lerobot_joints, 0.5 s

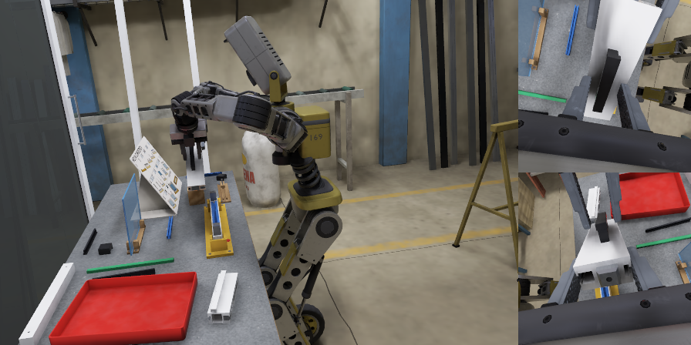R joints 109 36 -93 116 -61 42 -17, 360 55 1083, -1 76 -65, 100 2 1, 56. L joints 134 57 -116 118 132 -67 143, 363 135 1073, 1 -47 -88, -100 -1 0, 36. Torso joints 377. Base. Camera 282 1525 1436, -9 -95 -31, -99 12 -8
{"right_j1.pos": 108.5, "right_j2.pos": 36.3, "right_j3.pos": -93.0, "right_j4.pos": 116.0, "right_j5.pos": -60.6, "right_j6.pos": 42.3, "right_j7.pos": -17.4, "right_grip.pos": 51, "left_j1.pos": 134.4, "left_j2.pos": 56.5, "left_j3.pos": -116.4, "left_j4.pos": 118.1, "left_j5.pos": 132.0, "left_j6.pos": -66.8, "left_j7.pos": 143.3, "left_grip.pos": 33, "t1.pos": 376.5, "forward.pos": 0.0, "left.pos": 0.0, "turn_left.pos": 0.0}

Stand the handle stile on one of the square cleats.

{"right_j1.pos": 108.4, "right_j2.pos": 36.4, "right_j3.pos": -93.0, "right_j4.pos": 116.1, "right_j5.pos": -60.6, "right_j6.pos": 42.2, "right_j7.pos": -17.4, "right_grip.pos": 42, "left_j1.pos": 139.8, "left_j2.pos": 60.7, "left_j3.pos": -114.2, "left_j4.pos": 113.2, "left_j5.pos": 134.0, "left_j6.pos": -79.1, "left_j7.pos": 141.3, "left_grip.pos": 33, "t1.pos": 377.0, "forward.pos": 0.0, "left.pos": 0.0, "turn_left.pos": 0.0}
